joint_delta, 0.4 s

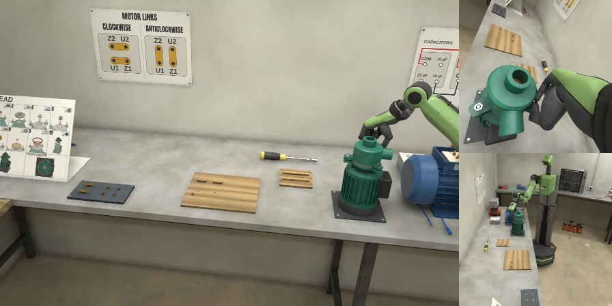R joints 45 1 78 -89 4, 677 -161 186, -7 3 -100, 100 -6 -7, 1, tips 17 34 107, 19 55 108, 7 45 62, -11 43 56. Torso joints 768. Base. Camera 388 1069 767, 51 -73 -46, -82 -58 2

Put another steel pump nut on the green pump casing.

R497500499505500499t500506497i501495497r500500500
